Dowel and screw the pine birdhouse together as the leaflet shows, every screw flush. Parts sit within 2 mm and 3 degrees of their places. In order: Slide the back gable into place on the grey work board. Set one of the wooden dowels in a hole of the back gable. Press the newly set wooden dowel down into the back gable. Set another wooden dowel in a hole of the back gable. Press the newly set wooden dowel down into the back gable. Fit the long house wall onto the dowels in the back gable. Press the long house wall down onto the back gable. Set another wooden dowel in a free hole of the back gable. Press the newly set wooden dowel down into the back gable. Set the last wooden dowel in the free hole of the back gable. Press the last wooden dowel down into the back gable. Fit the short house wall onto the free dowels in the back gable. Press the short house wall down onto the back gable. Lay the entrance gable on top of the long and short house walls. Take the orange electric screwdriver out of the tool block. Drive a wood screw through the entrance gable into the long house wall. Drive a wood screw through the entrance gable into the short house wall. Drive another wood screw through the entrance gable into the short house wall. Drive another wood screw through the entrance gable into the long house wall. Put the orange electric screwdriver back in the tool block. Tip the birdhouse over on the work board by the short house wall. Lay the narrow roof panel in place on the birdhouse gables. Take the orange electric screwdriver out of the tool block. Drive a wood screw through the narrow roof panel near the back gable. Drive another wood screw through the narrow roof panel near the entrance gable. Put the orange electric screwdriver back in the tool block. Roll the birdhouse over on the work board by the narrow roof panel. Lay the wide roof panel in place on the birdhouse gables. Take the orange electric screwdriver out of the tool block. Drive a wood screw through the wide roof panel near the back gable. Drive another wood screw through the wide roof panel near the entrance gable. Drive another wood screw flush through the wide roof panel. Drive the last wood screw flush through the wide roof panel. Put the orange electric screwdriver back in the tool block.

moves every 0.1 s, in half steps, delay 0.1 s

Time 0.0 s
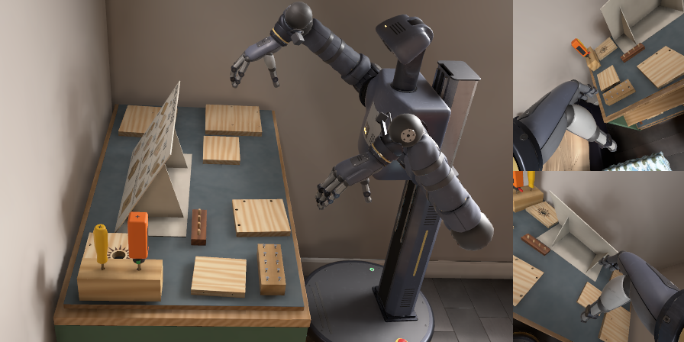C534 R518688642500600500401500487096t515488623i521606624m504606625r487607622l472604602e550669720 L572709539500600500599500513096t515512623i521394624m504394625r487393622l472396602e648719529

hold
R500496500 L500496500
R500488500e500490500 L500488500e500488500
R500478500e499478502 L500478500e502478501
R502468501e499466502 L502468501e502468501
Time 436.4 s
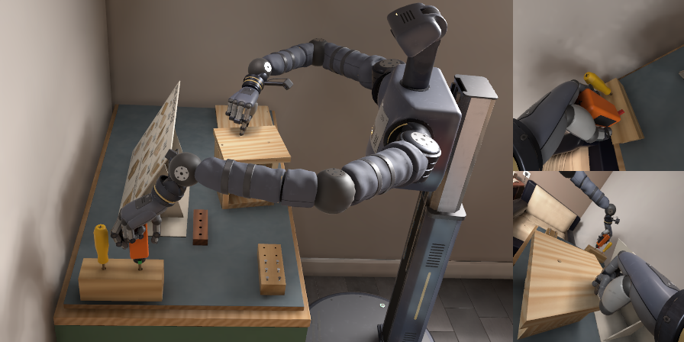C534 R510727640484588454474452417000t521544580i517548625m506544574r490540566l478538560e572703744 L455730516500600500597500523049t515488625i523422626m506425626r490460566l479461560e557682508

Lt500496500i500505500m500506500
Lt500496500i501506500m500506500
Lt500495500i501506500m500501500
Ri502489495 Lt500501500i500506500
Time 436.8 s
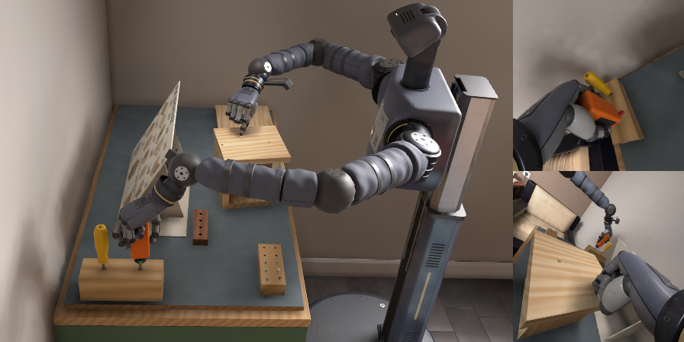C534 R510727640484588454474452417000t521544580i517548625m506544574r490540566l478538560e572703744 L454730516500600500597500523041t515485625i524428626m506429626r490460566l479461560e557682508

Lt500498500i500502500m500503499
Ri502488495 Lt501485497i499507498m500510497r500500498l500500498
R500522503i503487494 Lt502471493i498513496m500515494r500500497
Ri502488495 Lt503465489i498517494m499518492l501500497
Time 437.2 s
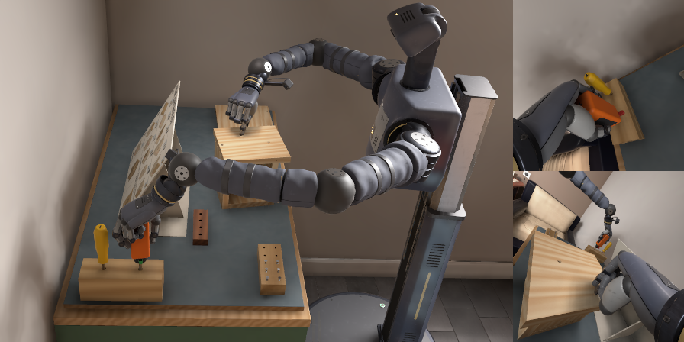C534 R510726641484587454474452417000t521544580i517549625m506544574r490540566l478538560e572703744 L454730516499600500597501523037t515482624i524430626m506430626r490460565l479461559e558682508

Ri502486494 Li498517495m499518493r500500497
Lt503465489i498518495m499519493r500500497l501499497
R498522503i502488494
Ri502489495 Lr500500497l500500498
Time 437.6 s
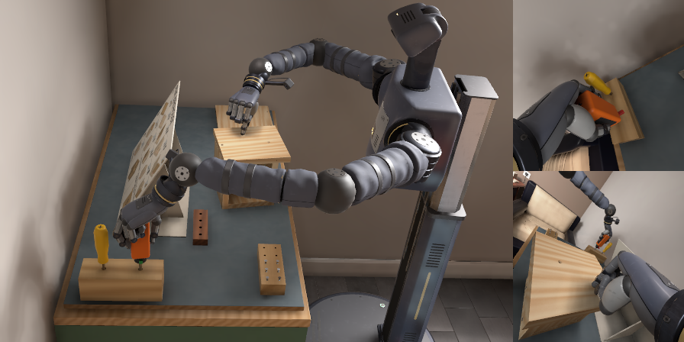C534 R511726641484587454473452417000t521544580i518546624m506544574r490540566l478538560e572703744 L455730516499600500597501523035t516481624i524430625m506430625r490460562l479460556e558682508

Ri502490496 Lr500500497l500500498
Ri502491496
L496486502r500499497l500499498
Ri500490496 L497462500
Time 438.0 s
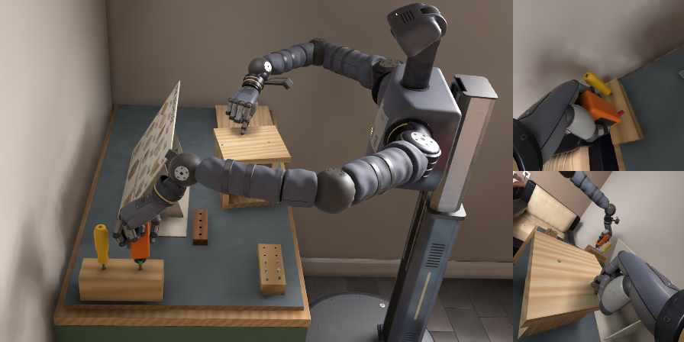C534 R510726641484588454473452417000t521544580i519545624m506544574r490540566l478538560e572703744 L455730516500600500597500523035t516481624i524430625m506431626r491460559l479460554e558682508

Ri500491496 L499440502
Ri499492496 L498428503r499499499l500499498
L508424506500504500500e505470504
Ri496494497 L526426512500510500500e520468490
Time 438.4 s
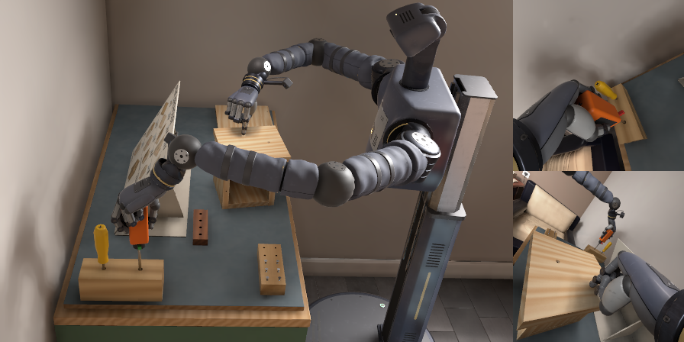C534 R510726641485588454473452417000t521544580i520543623m506544574r490540566l478538560e572702744 L454717516500600500598500522035t516481624i524430625m506431626r490459557l478459552e557679509

R495522504 L554448517501520498500t502466489r500499499e546482464
L583480525501530498500e571504440
Ri500497498 L602500527500538500500e586518432
L609504530500540500500
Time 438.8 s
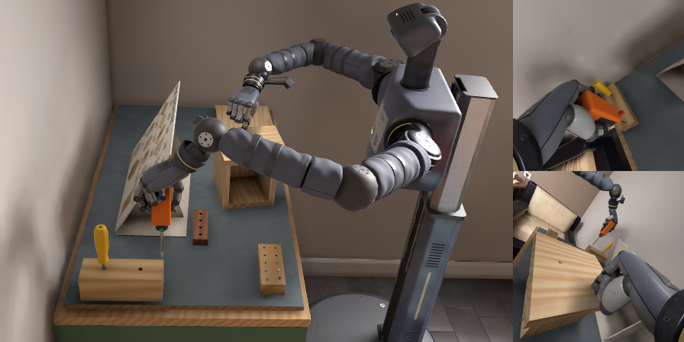C534 R511726641485588454473452416000t521544580i518543623m506544574r490540566l478538560e572702744 L470708520500600500600500505035t515481624i524430625m506431626r490458556l478458551e567675501

Ri499498499 L609504534501540498500
L607504536501540498500
L609506534501540498500
Ri499498499 L608506531503540500500
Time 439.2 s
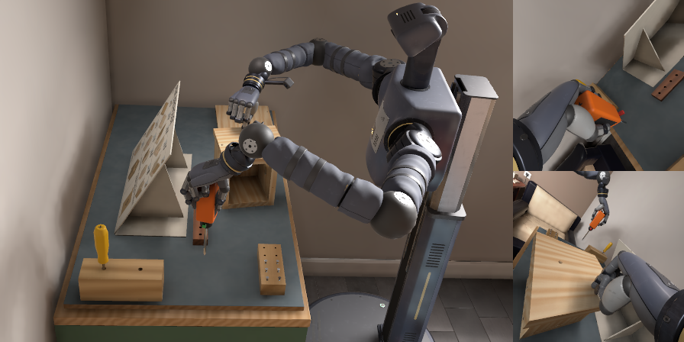C534 R511726641485588454473452416000t521544580i518543623m506544574r490540566l478538560e572702744 L495709527499600500597501474035t515481624i524431625m506431626r490458556l478458551e586682490

Ri498500500 L608506531504540498500
L608504531502542497500
Ri498501500 L598510529501538498500
R494520501i497502500 L583520525501532498500
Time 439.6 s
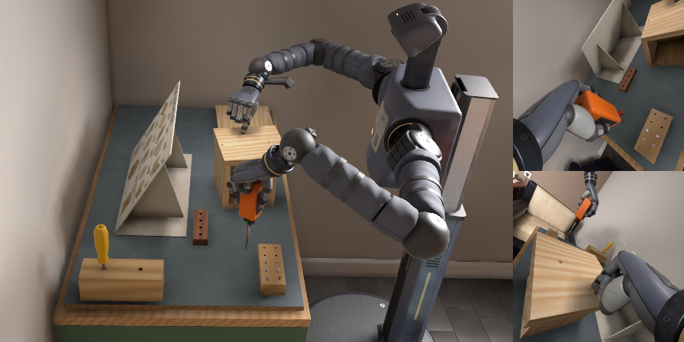C534 R511726641485588455473452416000t521544580i518544623m506544574r490540566l478538560e572702744 L519710534498600501584502446035t515481624i524431625m506431626r490458556l478458551e602689484

L554532517501522498500
R494520498i496503501 L520540507
Ri496504501 L502534501
R496522499
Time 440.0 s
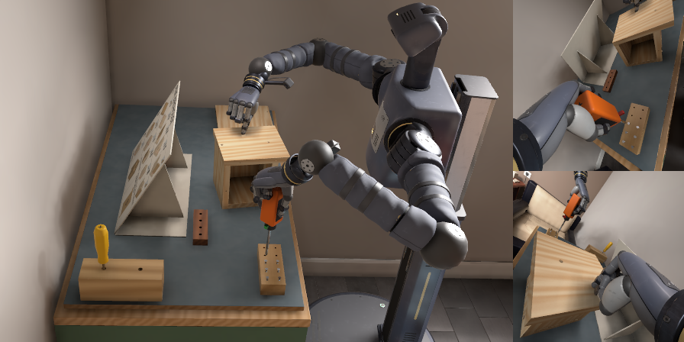C534 R511726641485588455473452416000t521544580i518545623m506544574r490540566l478538560e572702744 L530717537499600502577502436035t515481624i524431625m506431626r490458556l478458551e612694483

Ri497502500 L494504501
Ri497502501
Ri497503501
hold
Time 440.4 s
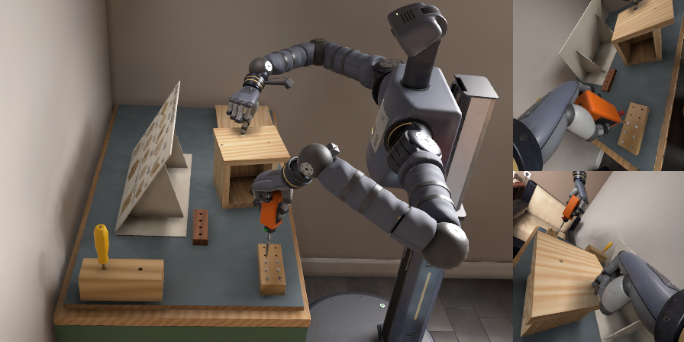C534 R511726641485588454473452416000t521544580i517546624m506544574r490540566l478538560e572703744 L530718537499600502577502436035t515481624i524431625m506431626r490458556l478458551e613694483

Ri496503501
Ri496504501 L494500498
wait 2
Ri496504501
L496504499
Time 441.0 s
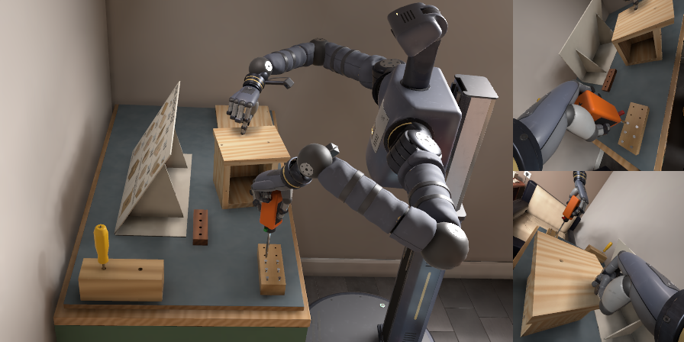C534 R511726641485588454473452416000t521544580i517547624m506544574r490540566l478538560e573703744 L529718537499600502577502436035t515481624i524431625m506431626r490458556l478458551e613694483

L496508502
L496512502
L497514500
L497514500
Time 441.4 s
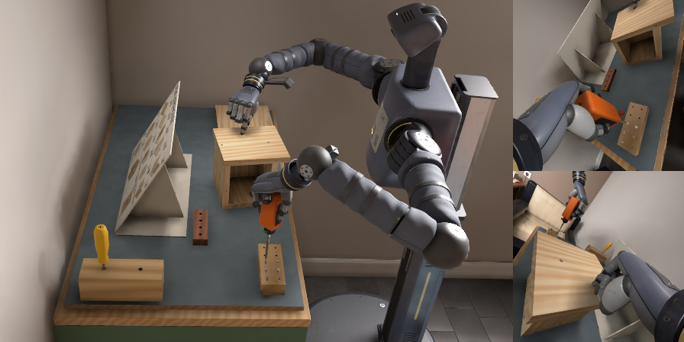C534 R511726641485588454473452416000t521544580i517548625m506544574r490540566l478538560e573703745 L529720537499600502577502436035t515481624i524431625m506431626r490458556l478458551e613694483

L496512499
L496512499
L495512496500500497500
L495510496
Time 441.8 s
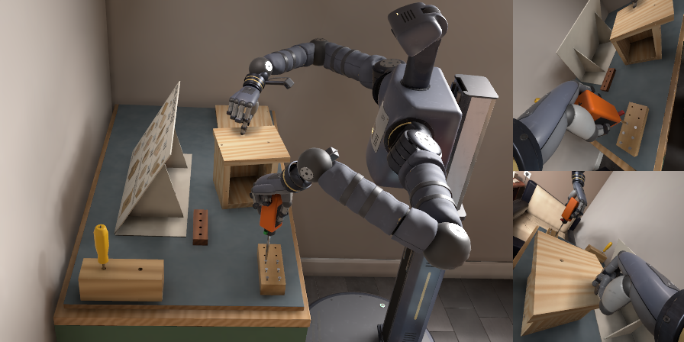C534 R511727642484588454474452416000t521544580i517549625m506544574r490540566l478538560e573703744 L530721537498600502577502436035t515481624i524431625m506431626r490458556l478458551e614695483

hold
hold
Ri497502500
hold
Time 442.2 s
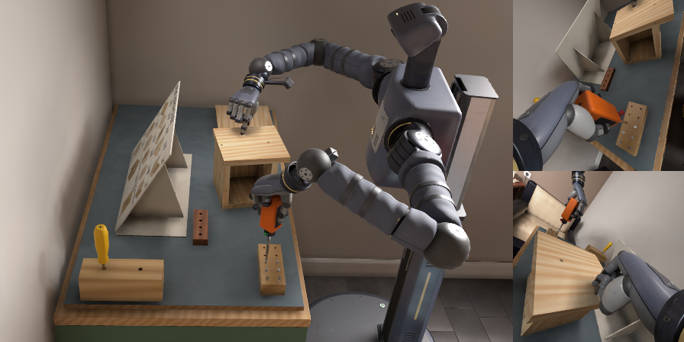C534 R511726642484588454473452416000t521544580i517549625m506544574r490540566l478538560e573703745 L530721537499600502577502436035t515481624i524431625m506431626r490458556l478458551e614695483

L495508496
Ri498499499
Ri497500500 L496510499
hold
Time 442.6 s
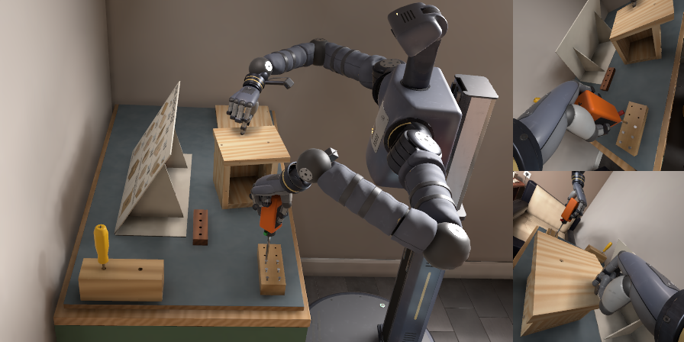C534 R511726642484588454474452417000t521544580i517549625m506544574r490540566l478538560e573703744 L530721537499600502577502436035t515481624i524431625m506431626r490458556l478458551e614695483

hold
Ri498500500
hold
hold
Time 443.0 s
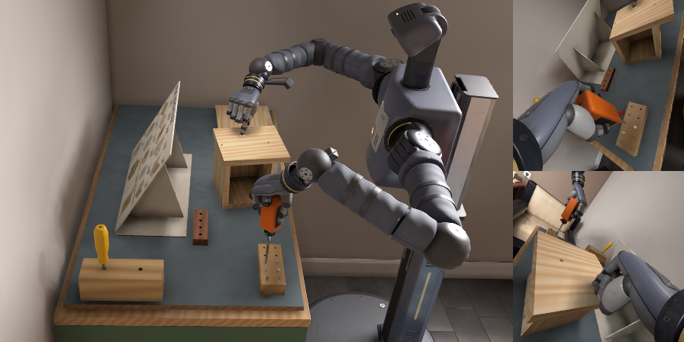C534 R511727642484588454474452416000t521544580i517549625m506544574r490540566l478538560e573703744 L530721537499600502577502436035t515481624i524431625m506431626r490458556l478458551e614695483

hold
L497492498
Ri498500500 L497476498
Ri498500500 L494458498
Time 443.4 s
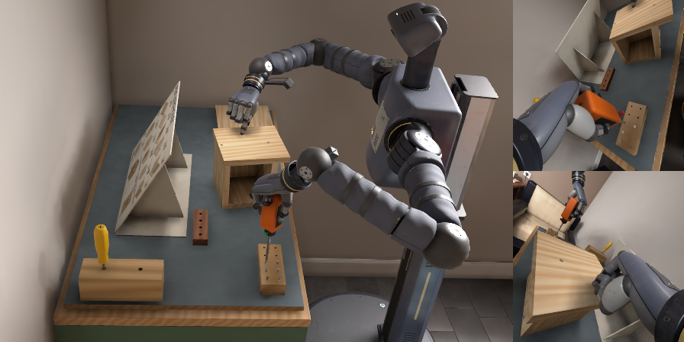C534 R511726641484588454473452416000t521544580i517548625m506544574r490540566l478538560e573703744 L530720537500600502577501436035t515481624i524431625m506431626r490458556l478458551e614695483

L496448499
L497454500
L497464500
L496480499
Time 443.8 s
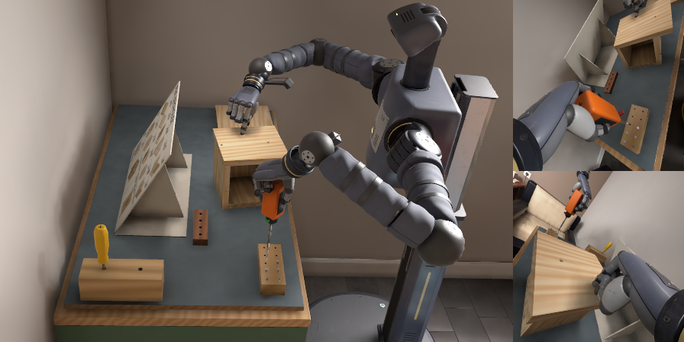C534 R511726641484588454473452416000t521544580i517548625m506544574r490540566l478538560e572703744 L530710537499600502577502436035t515481624i524431625m506431626r490458556l478458551e611693483

L496494499
hold
L496500499
Ri498500500 L494496501
L494478505
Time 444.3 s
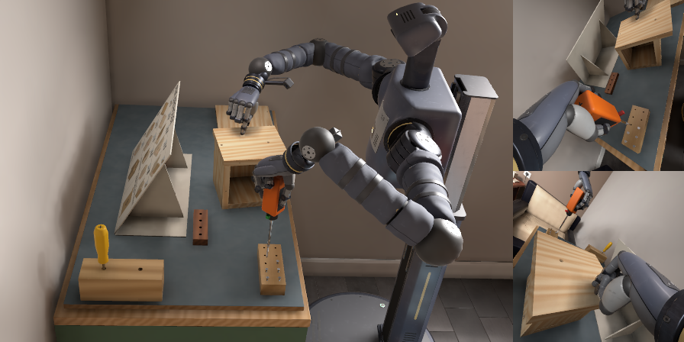C534 R511726641484588454473452416000t521544580i517548625m506544574r490540566l478538560e572703744 L530708537500600502577501436035t515481624i524431625m506431626r490458556l478458551e610692483

L492454511
L488428516
L485410524
L481400533
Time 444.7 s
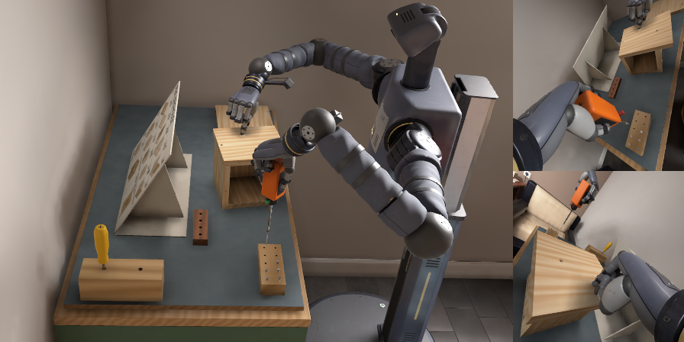C534 R511726641484588454473452416000t521544580i517548625m506544574r490540566l478538560e572703744 L528693541499600502577502436035t515481624i524431625m506431626r490458556l478458551e601687485

L478402544e434440524
L470418562e432440530
L464436580e427440539
L456460594e430446543
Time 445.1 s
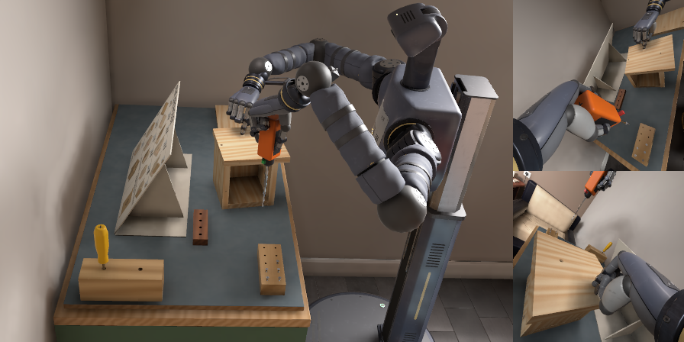C534 R511726641484588455473452416000t521544580i517548625m506544574r490540566l478538560e572703744 L524676552500600502577501436035t515481624i524431625m506431626r490458556l478458551e589677489

L455478600e433450548
L453492602e436458550
L453500602500500500500e437462556
L454502605e438464561
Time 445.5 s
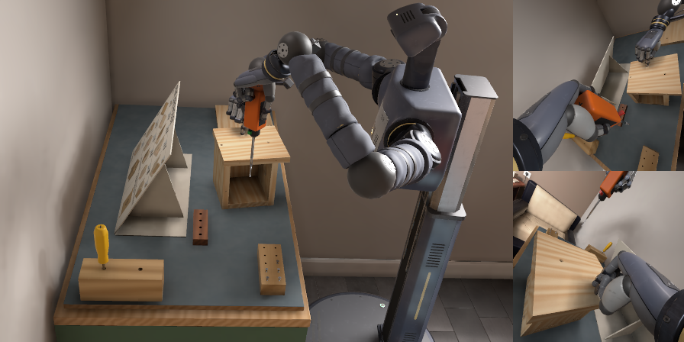C534 R511726641484588454473452416000t521544580i517548625m506544574r490540566l478538560e572703744 L515672574500600501577501436035t515481624i524431625m506431626r490458556l478458551e574666500

L454502605e441466568
L455502603501500498500e443470572
L455502603e445472579
L453502602500500500500e451474585
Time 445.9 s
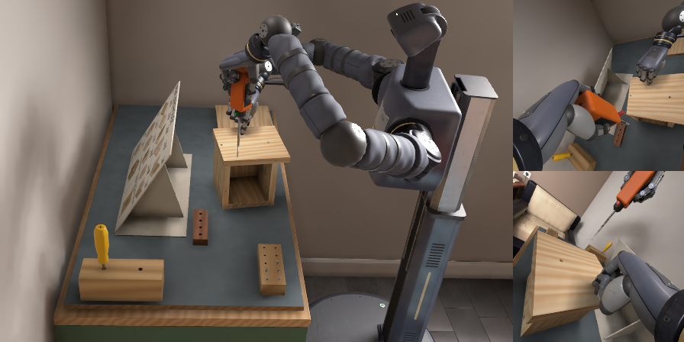C534 R511726641484588454473452416000t521544580i517548625m506544574r490540566l478538560e572703744 L506672597501600501577500436035t515481624i524431625m506431626r490458556l478458551e560658515

L455502600e456478589
L459504594e462486583
L463512579e470494569
L476526544e481504536
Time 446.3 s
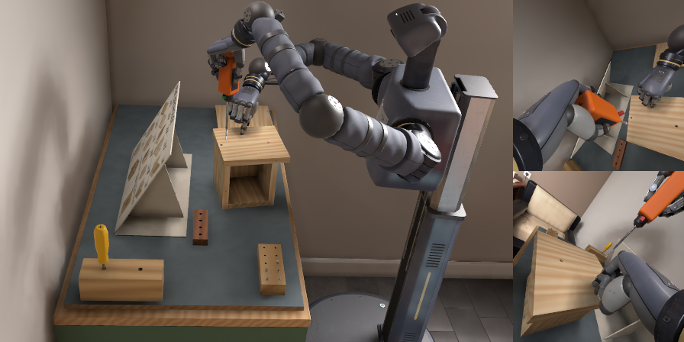C534 R511727641485588454473452416000t521544580i517549625m506544574r490540566l478538560e572703744 L497673619501600501577500436035t515481624i524431625m506431626r490458556l478458551e550654534

L489536515e492512504
L495526496e497510493
Ri499498499 L496508495
hold
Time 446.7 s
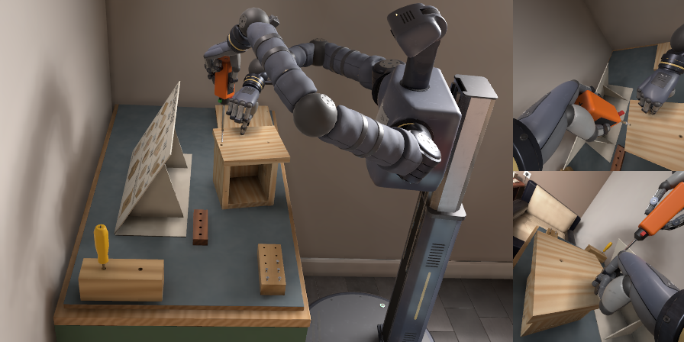C534 R511726641484588454473452416000t521544580i517548625m506544574r490540566l478538560e572703744 L495679623501600501577500436035t515481624i524431625m506431626r490458556l478458551e547655538

hold
L487502498501500496500
Ri498500500 L477502494501500491500
L475502494503500490500
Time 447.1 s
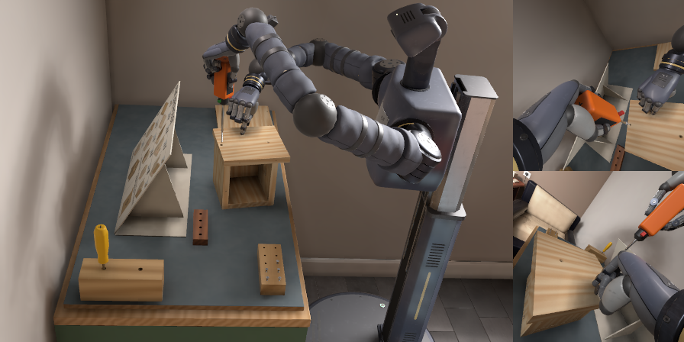C534 R511726641484588454473452417000t521544580i517549625m506544574r490540566l478538560e572703744 L494679623503600501577499436035t515481624i524431625m506431626r490458556l478458551e547656539

Ri498499500 L476502495501500491500
Ri499498499 L485502497502500494500
hold
Ri499497499 L496500499500500500500
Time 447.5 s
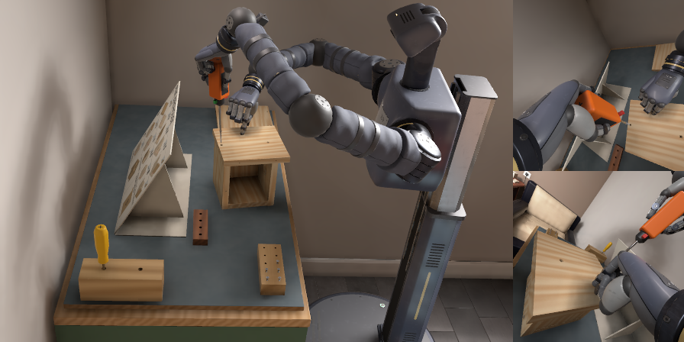C534 R511726641484588454473452417000t521544580i517549625m506544574r490540566l478538560e572703744 L491679622508600503577495436035t515481624i524431625m506431626r490458556l478458551e545657541

Ri499499499
R497522498i499498499
Ri499498499 L499500502499500502500
L505498504498500503500
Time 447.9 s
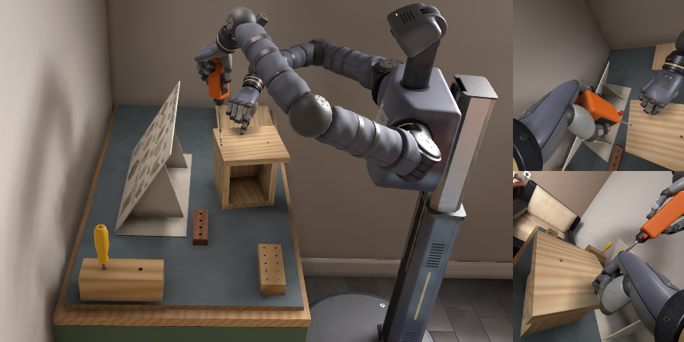C534 R511727641485588454473452417000t521544580i517547624m506544574r490540566l478538560e572703744 L491679622508600502577496436035t515481624i524431625m506431626r490458556l478458551e545657541

L505498504498500503500
L503500502498500503500
L499504502t504465489m499518493r500499500
L497506500
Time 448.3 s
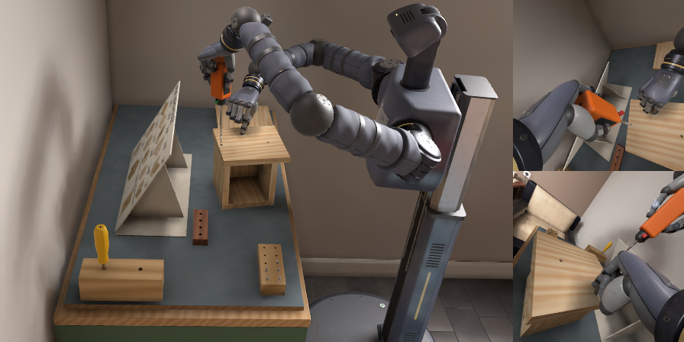C534 R511727641484588454473452416000t521544580i517547624m506544574r490540566l478538560e572703744 L493679623505600501577497436035t515481624i524431625m506431626r490458556l478458551e546656541

L497510500
L498512499
Ri499500500 L498514499
L496518499
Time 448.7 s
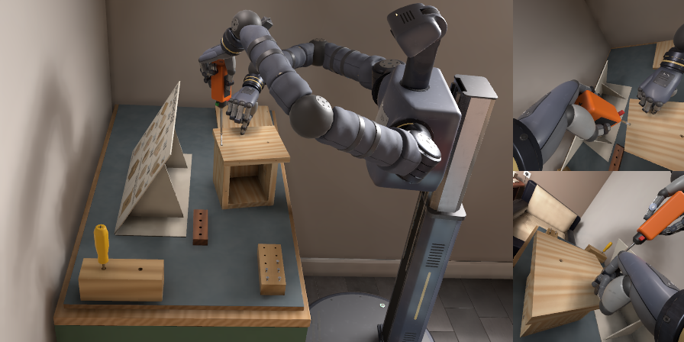C534 R511727641484588454473452416000t521544580i517547624m506544574r490540566l478538560e572703744 L493682623505600501577497436035t516481624i524430625m506431626r490457556l478458551e546657540

L496520499
Ri498501500 L497518500
hold
hold
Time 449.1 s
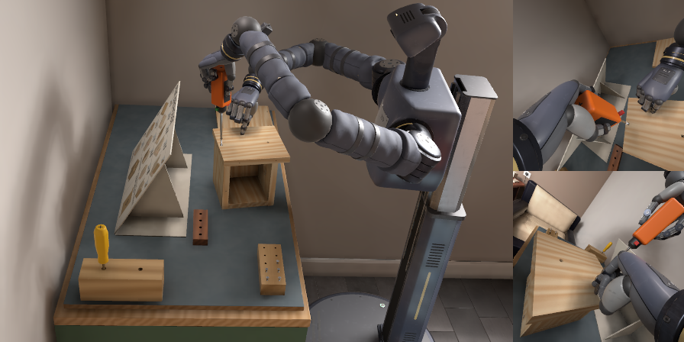C534 R511727641484588454473452416000t521544580i517548624m506544574r490540566l478538560e572703744 L493685623505600501577496436035t516481624i524430625m506431626r490457556l478458551e545659539

Ri498501500 L496500499
Ri498502500
Lt502466489
Ri498501500 L497504498
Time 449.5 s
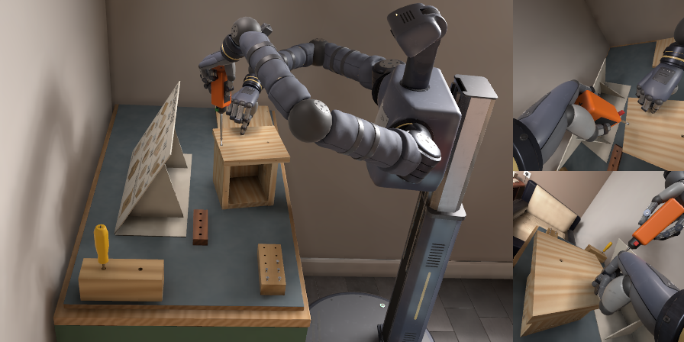C534 R511727641484588454473452416000t521544580i517548624m506544574r490540566l478538560e572703744 L493685623505600501577497436035t516481624i524431625m506431626r490457556l478458551e545659539

L497510498
L497514500
Ri498502500 L497520500
L496524499
